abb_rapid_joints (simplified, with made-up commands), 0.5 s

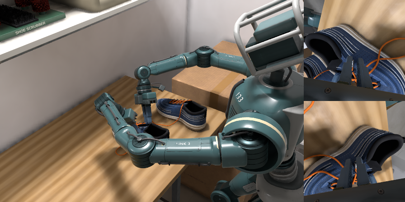R joints 85 20 -91 68 119 -80 -18, 497 -14 105, -31 43 -85, -80 36 48, 10. L joints 81 20 -81 59 112 -96 -36, 508 75 104, -40 -36 -84, 86 15 -48, 11. Torso joints 372. Base. Camera 24 884 919, 37 -73 -57, -90 -43 -3
T_ROB_R: MoveAbsJ [85.1,19.6,-90.6,67.7,118.5,-80.1,-17.6], v10, fine, tool0;
T_ROB_R: g_MoveTo 9.9;
T_ROB_L: MoveAbsJ [80.7,20.5,-81.2,59.3,111.8,-95.8,-35.8], v10, fine, tool0;
T_ROB_L: g_MoveTo 10.5;
Set_torso [371.9];
Set_base [0.0,0.0,0.0];

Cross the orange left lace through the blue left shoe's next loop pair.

T_ROB_R: MoveAbsJ [85.0,19.2,-90.6,67.4,118.4,-80.0,-17.6], v10, fine, tool0;
T_ROB_R: g_MoveTo 0.0;
T_ROB_L: MoveAbsJ [80.5,20.6,-81.1,59.5,111.8,-95.4,-35.9], v10, fine, tool0;
T_ROB_L: g_MoveTo 0.0;
Set_base [0.0,-0.1,0.0];
